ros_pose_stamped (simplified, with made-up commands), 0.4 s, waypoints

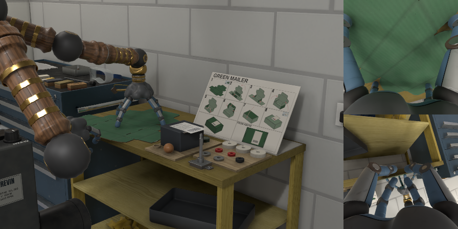R 486 -15 8, 70 43 -57, 17 67 72, 35, tips 0 -27 179, 27 0 179, 0 27 179, -27 0 179. L 830 131 0, 1 -1 -100, -21 98 -1, 195, tips 0 137 162, 139 0 161, -3 -132 167, -139 0 161. Base. Camera -287 -1484 573, 60 75 -27, 78 -63 0
right_pose: {position: {x: 0.4856, y: -0.0152, z: 0.0085}, orientation: {x: 0.226, y: 0.857, z: 0.338, w: 0.318}}
right_gripper: {position: 0.0350}
right_thumb: {thumb_x: 0.0000, thumb_y: -0.0274, thumb_z: 0.1788}
right_index: {index_x: 0.0273, index_y: 0.0000, index_z: 0.1790}
right_middle: {middle_x: 0.0000, middle_y: 0.0272, middle_z: 0.1790}
right_ring: {ring_x: -0.0274, ring_y: 0.0000, ring_z: 0.1786}
left_pose: {position: {x: 0.8298, y: 0.1314, z: 0.0004}, orientation: {x: -0.106, y: 0.994, z: -0.007, w: 0.002}}
left_gripper: {position: 0.1954}
left_thumb: {thumb_x: 0.0000, thumb_y: 0.1374, thumb_z: 0.1619}
left_index: {index_x: 0.1392, index_y: 0.0001, index_z: 0.1609}
left_middle: {middle_x: -0.0028, middle_y: -0.1321, middle_z: 0.1666}
left_ring: {ring_x: -0.1393, ring_y: 0.0002, ring_z: 0.1609}
base: {forward: 0.0000, left: 0.0000, turn_left: 0.000}

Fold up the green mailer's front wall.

right_pose: {position: {x: 0.4857, y: -0.0153, z: 0.0086}, orientation: {x: 0.226, y: 0.857, z: 0.338, w: 0.318}}
right_gripper: {position: 0.0352}
right_thumb: {thumb_x: 0.0000, thumb_y: -0.0277, thumb_z: 0.1792}
right_index: {index_x: 0.0271, index_y: 0.0000, index_z: 0.1793}
right_middle: {middle_x: 0.0000, middle_y: 0.0269, middle_z: 0.1793}
right_ring: {ring_x: -0.0275, ring_y: 0.0000, ring_z: 0.1786}
left_pose: {position: {x: 0.7936, y: 0.1000, z: -0.0042}, orientation: {x: -0.052, y: 0.999, z: 0.002, w: -0.001}}
left_thumb: {thumb_x: 0.0000, thumb_y: 0.1384, thumb_z: 0.1609}
left_index: {index_x: 0.1427, index_y: -0.0008, index_z: 0.1597}
left_middle: {middle_x: 0.0069, middle_y: -0.1337, middle_z: 0.1647}
left_ring: {ring_x: -0.1420, ring_y: -0.0008, ring_z: 0.1591}
base: {forward: -0.0001, left: -0.0001, turn_left: 0.000}
